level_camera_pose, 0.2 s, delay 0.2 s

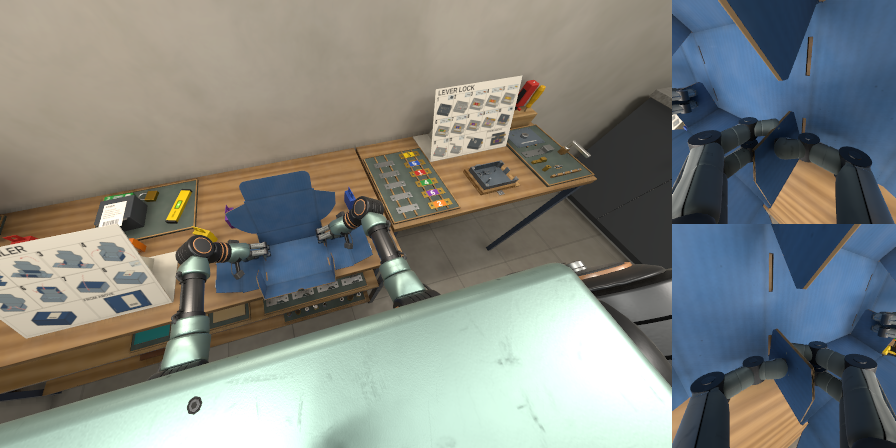R -43 735 377, -59 81 -1, -76 -56 -32, 0, tips 0 -6 122, 12 9 132, -12 11 130. L -253 736 316, 52 80 31, -81 57 -13, 0, tips 0 0 116, 12 -11 133, -12 -11 130. Base. Camera 771, 0 86 51, 100 0 0
R489684344441581499424444468000t500500500i500500500m500500500 L437684329552580531419557487000t500500500i500500500m500500500 B500500500

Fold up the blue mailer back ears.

R490688342438578507426445462000t500507503i500480482m500481487 L437687327549578539417555493000t500502514i500520480m500517489
